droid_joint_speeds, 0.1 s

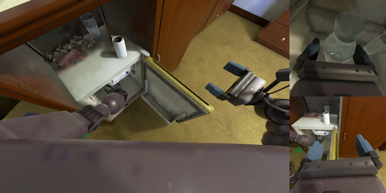R joints 10 40 18 139 -83 29 -67, 548 -261 775, 71 70 -9, 70 -68 22, 94. L joints 67 14 -21 29 -68 -61 132, 723 301 318, 60 71 -36, 76 -64 0, 94. Torso joints 26. Camera 351 1 1070, 36 1 -93, 3 -100 0

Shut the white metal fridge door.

[0.00, 0.00, 0.00, 0.00, 0.00, 0.00, 0.00, 0.00, 0.00, 0.00, 0.00, 0.00, 0.00, 0.00, 0.00, 0.00, 0.000]
